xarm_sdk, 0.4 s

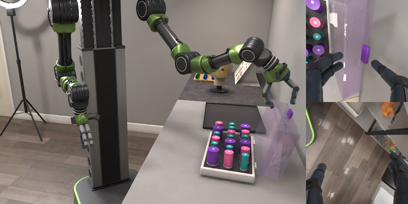R 335 -219 32, 49 0 -87, 87 0 49, 126, tips 0 -75 146, 12 74 147, -12 74 147. L 776 453 273, 19 20 -96, 65 71 28, 58, tips 0 38 146, 12 -37 147, -12 -36 146. Base. Camera 1506 -439 636, -85 40 -33, 43 90 0
right.set_servo_cartesian([334.8, -219.0, 32.3, 150.3, -0.2, 89.8])
right.set_gripper_position(850)
right.move_thumb(0.0, -74.9, 145.6)
right.move_index(11.5, 73.7, 146.7)
right.move_middle(-11.5, 73.7, 146.7)
left.set_servo_cartesian([775.9, 453.0, 273.1, 164.0, 0.0, 137.7])
left.set_gripper_position(390)
left.move_thumb(0.0, 38.4, 145.6)
left.move_index(11.5, -36.8, 146.6)
left.move_middle(-11.5, -36.4, 146.3)
base.move(0.0, 0.0, 0.0)

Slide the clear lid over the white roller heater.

right.set_servo_cartesian([334.9, -219.0, 32.3, 150.3, -0.2, 89.8])
right.move_index(11.5, 73.6, 146.8)
right.move_middle(-11.5, 73.6, 146.8)
left.set_servo_cartesian([776.8, 456.4, 249.9, 164.0, 0.0, 137.7])
left.set_gripper_position(821)
left.move_thumb(0.0, 69.9, 145.9)
left.move_index(11.5, -70.3, 147.0)
left.move_middle(-11.5, -70.2, 146.7)
base.move(-0.1, 0.0, 0.0)
